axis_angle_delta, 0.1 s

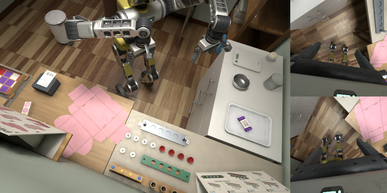R 359 -184 366, 0 0 -100, 0 -100 0, 110. L 498 104 377, 0 0 -100, 0 -100 0, 110. Base. Camera 794 -476 1057, -33 26 -91, 52 85 6

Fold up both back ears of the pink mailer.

right position: -0.1 -0.2 0.0; rotation: 0.72 -0.67 -0.20 0.1
left position: 0.0 -0.2 0.0; rotation: 0.91 -0.35 -0.20 0.1
base: 0.3 0.0 -0.3
